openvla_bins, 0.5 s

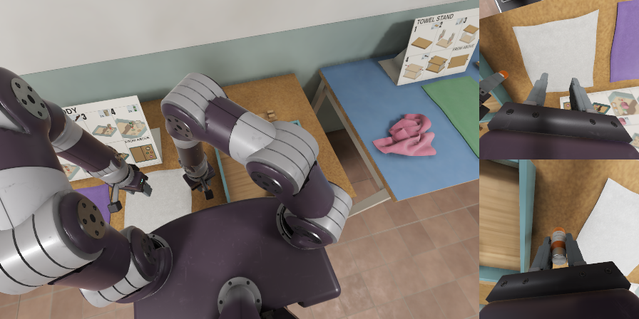R -135 95 820, -1 43 90, -79 55 -28, 28. L -325 103 722, 0 44 90, -99 -13 6, 44. Base. Camera 872, 0 -44 -90

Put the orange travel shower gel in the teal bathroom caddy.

215 95 112 128 157 187 49 128 128 128 128 128 128 118 128 128 128
